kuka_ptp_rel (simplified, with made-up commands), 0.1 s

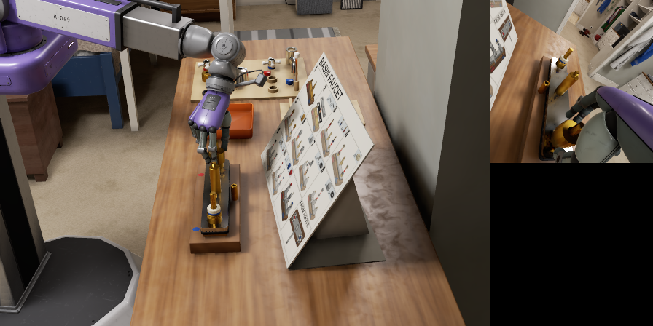R joints 15 82 124 -37 -86 99, 608 -267 87, 1 0 -100, -34 -94 0, 47, tips 15 16 122, 24 78 123, 7 77 122, -8 29 69, -18 30 61. Torso joints 708. Camera 832 -1480 824, -11 84 -53, 99 11 -4

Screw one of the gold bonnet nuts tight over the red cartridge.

PTP_REL {A1 1.02, A2 -0.34, A3 -17.9, A4 1.38, A5 7.30, A6 -10.10}
GRIP(45.5)
SET_little({little_x -0.1, little_y 0.6, little_z 4.8})
